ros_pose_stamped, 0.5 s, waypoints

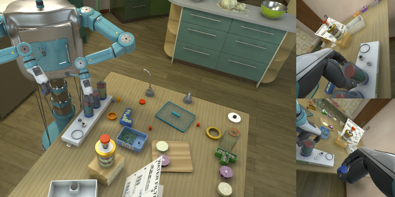R 376 -78 280, 0 0 -100, 96 28 0, 22, tips 15 25 124, 21 63 125, 4 62 125. L 392 126 153, -1 -1 -100, -100 -9 1, 65, tips 15 -7 124, 21 -87 125, 4 -86 125. Base. Camera 1391 -49 1146, -63 36 -69, 42 90 9
right_pose: {position: {x: 0.3757, y: -0.0781, z: 0.2801}, orientation: {x: -0.602, y: -0.799, z: 0.001, w: 0.000}}
right_gripper: {position: 0.0225}
right_thumb: {thumb_x: 0.0148, thumb_y: 0.0251, thumb_z: 0.1241}
right_index: {index_x: 0.0207, index_y: 0.0628, index_z: 0.1252}
right_middle: {middle_x: 0.0044, middle_y: 0.0624, middle_z: 0.1247}
left_pose: {position: {x: 0.3922, y: 0.1257, z: 0.1526}, orientation: {x: 0.738, y: -0.675, z: 0.000, w: 0.005}}
left_gripper: {position: 0.0649}
left_thumb: {thumb_x: 0.0149, thumb_y: -0.0066, thumb_z: 0.1243}
left_index: {index_x: 0.0207, index_y: -0.0866, index_z: 0.1254}
left_middle: {middle_x: 0.0041, middle_y: -0.0864, middle_z: 0.1250}
base: {forward: 0.0000, left: 0.0000, turn_left: 0.000}

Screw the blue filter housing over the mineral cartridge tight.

right_pose: {position: {x: 0.3755, y: -0.0780, z: 0.2799}, orientation: {x: -0.602, y: -0.799, z: 0.001, w: 0.000}}
right_gripper: {position: 0.0075}
right_thumb: {thumb_x: 0.0155, thumb_y: 0.0402, thumb_z: 0.1201}
right_index: {index_x: 0.0202, index_y: 0.0520, index_z: 0.1224}
right_middle: {middle_x: 0.0043, middle_y: 0.0573, middle_z: 0.1228}
left_pose: {position: {x: 0.3916, y: 0.1270, z: 0.1523}, orientation: {x: 0.949, y: -0.315, z: -0.002, w: 0.000}}
left_gripper: {position: 0.0645}
left_thumb: {thumb_x: 0.0148, thumb_y: -0.0064, thumb_z: 0.1243}
left_index: {index_x: 0.0207, index_y: -0.0865, index_z: 0.1254}
left_middle: {middle_x: 0.0036, middle_y: -0.0865, middle_z: 0.1250}
